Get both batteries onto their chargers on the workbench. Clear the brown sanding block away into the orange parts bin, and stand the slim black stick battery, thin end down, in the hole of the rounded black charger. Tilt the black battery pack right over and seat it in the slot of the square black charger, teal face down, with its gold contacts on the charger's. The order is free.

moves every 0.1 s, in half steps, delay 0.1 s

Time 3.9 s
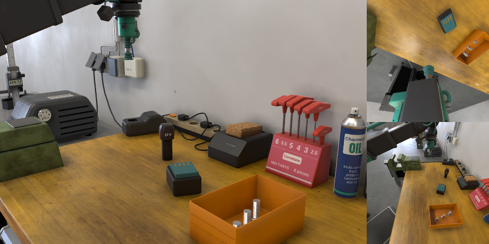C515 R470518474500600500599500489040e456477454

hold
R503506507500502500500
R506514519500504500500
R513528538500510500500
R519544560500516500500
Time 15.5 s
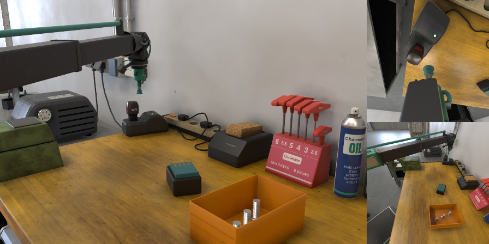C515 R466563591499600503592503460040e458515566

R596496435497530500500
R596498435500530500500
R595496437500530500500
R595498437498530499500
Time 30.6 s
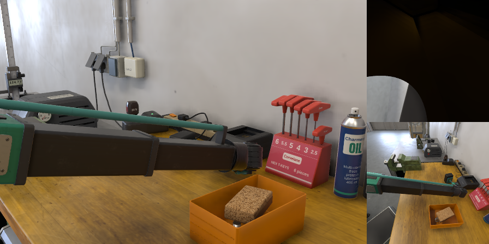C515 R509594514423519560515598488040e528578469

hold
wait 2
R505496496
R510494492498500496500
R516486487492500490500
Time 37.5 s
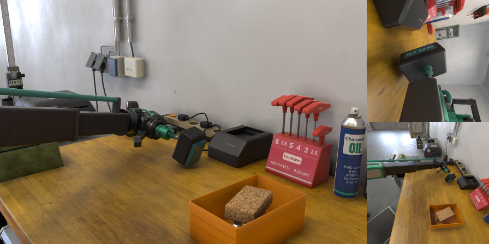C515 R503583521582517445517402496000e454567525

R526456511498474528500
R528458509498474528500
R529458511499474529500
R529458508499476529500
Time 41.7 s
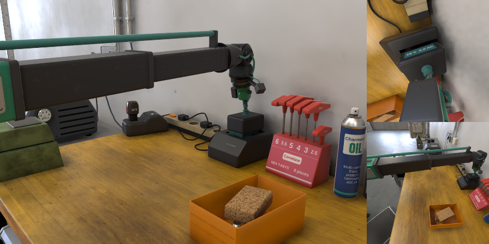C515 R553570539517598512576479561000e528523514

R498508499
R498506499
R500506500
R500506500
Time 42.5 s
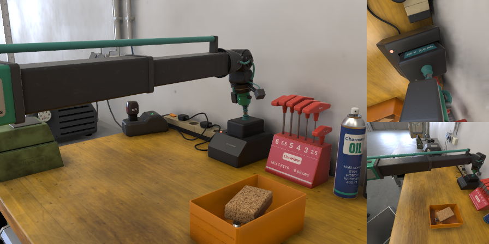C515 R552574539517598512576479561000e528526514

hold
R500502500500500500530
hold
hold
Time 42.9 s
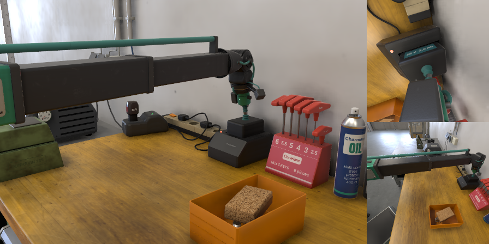C515 R553574539517598513576479561000e528526514

hold
hold
hold
hold
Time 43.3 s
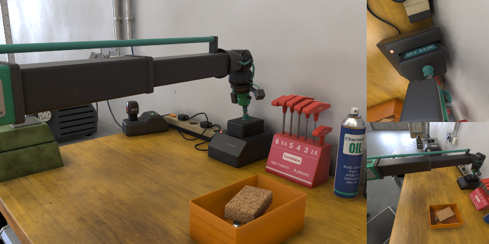C515 R552574539517598512576479561040e528526514

hold
R498488499
R493474495
R485452487
R477436477
R471426468
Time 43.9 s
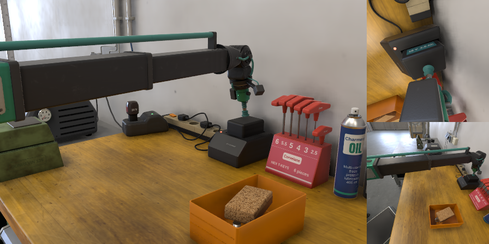C515 R550567537517598512576479561040e525518512

R469430464
R475444470
R482464477
R492482490
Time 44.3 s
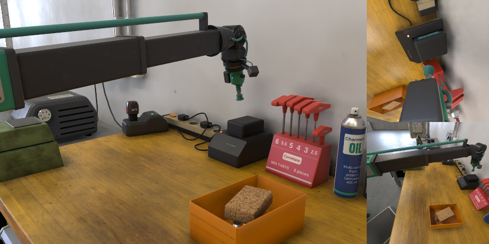C515 R545554531517598512576479561040e520508505

hold
hold
R500502500
hold
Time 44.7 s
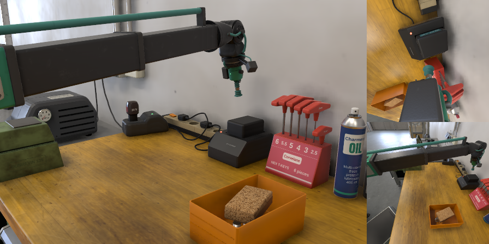C515 R544553530517598512576479561040e520507505

hold
hold
hold
hold
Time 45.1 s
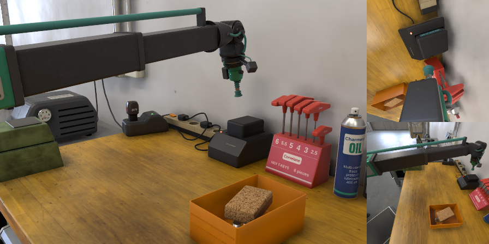C515 R544553530517598512576479561040e520507505

hold
hold
hold
hold
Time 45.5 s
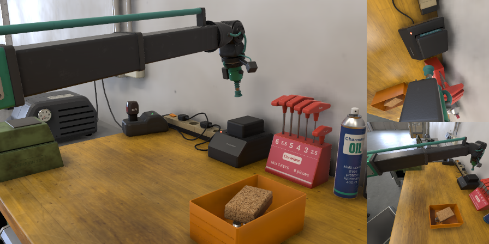C515 R544553530517598512576479561040e520507505

done
